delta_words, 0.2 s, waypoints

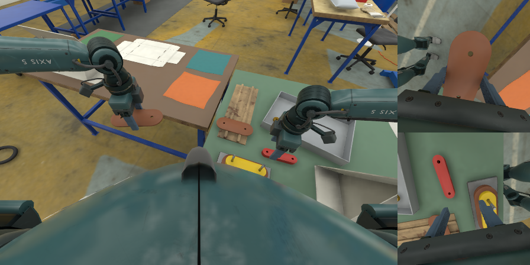R 259 451 253, 0 100 0, -33 0 -94, 65. L -207 385 332, 0 100 0, -4 0 100, 71. Base. Head 0 55. Camera 1419, 0 82 57, 100 0 0

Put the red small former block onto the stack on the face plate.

R right 29 down 15 away 11 tipaway 0 L right 0 close 10 B500500500 E500500
